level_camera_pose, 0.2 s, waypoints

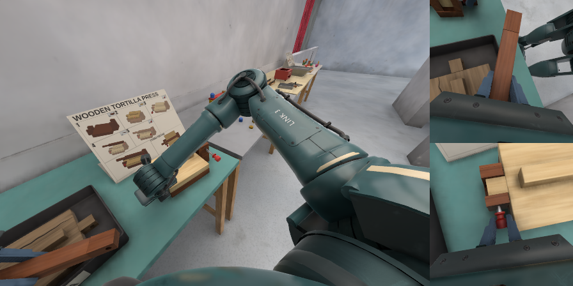R -196 446 309, -24 86 45, 72 -15 67, 22. L -368 378 79, 52 83 21, 38 0 -92, 34. Base. Head -31 37. Camera 493, 0 60 80, 100 0 0
R451611327476586545572485567022 L408595270552583521538500408034 B500500500 E500500

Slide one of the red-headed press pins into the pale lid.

R449611329476586545573485567012 L408594270552583521538500408023
